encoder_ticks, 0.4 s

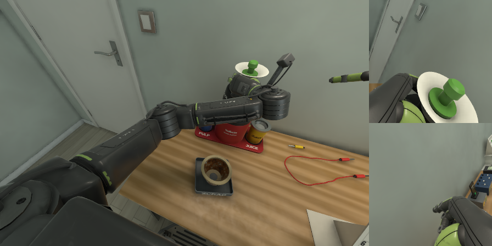R joints 88 53 -61 120 38 -103 136, 553 -270 429, 77 27 -58, 33 -94 1, 72, tips 15 -12 123, 15 106 124, 6 44 74, -10 40 66, -21 39 59. L joints 72 -2 -69 80 -9 -106 154, 641 -22 328, 91 -20 -37, -22 -98 0, 52, tips 15 -13 124, 23 -79 126, 6 -80 125, -10 -43 56, -22 -41 51. Torso joints 385. Base. Head 21 47. Camera 98 27 614, 64 25 -73, 36 -93 0
3047,2657,1358,3411,2475,877,3591,72,15,-12,123,15,106,124,6,44,74,-10,40,66,-21,39,59,2867,2022,1258,2953,1948,847,3800,52,15,-13,124,23,-79,126,6,-80,125,-10,-43,56,-22,-41,51,385,0,0,2048,2287,2581

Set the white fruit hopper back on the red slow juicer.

3045,2657,1357,3412,2474,878,3592,72,15,-12,123,15,106,124,6,44,74,-10,40,66,-21,40,59,2874,2029,1242,2954,1967,847,3816,38,19,-45,117,23,-65,124,7,-63,120,-10,-43,56,-21,-41,52,386,0,0,2048,2286,2581
